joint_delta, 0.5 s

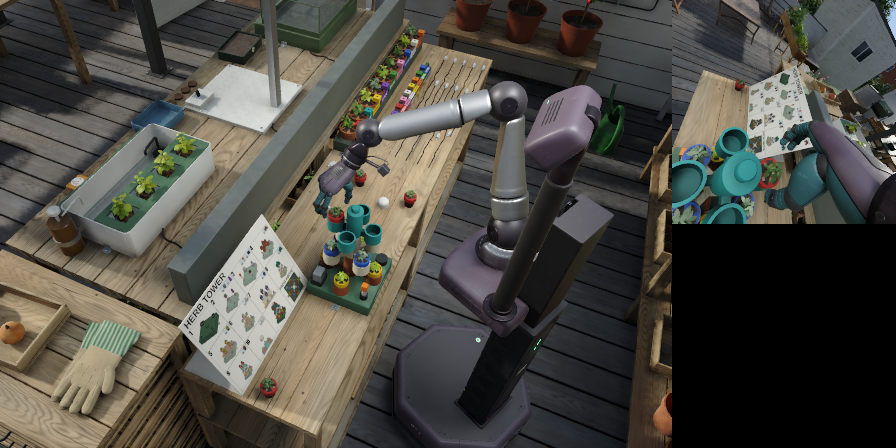R joints 18 26 61 97 5 43 -54, 431 314 332, 3 0 -100, 9 100 0, 68, tips 15 5 124, 24 88 126, 6 88 125, -10 41 60, -22 40 54. Torso joints 704. Base. Camera -344 1018 1461, 48 -44 -75, -65 -76 3

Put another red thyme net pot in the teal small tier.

R278486425440428474710501t500500500i500501500m500501500r500499505l500499504 B500500500
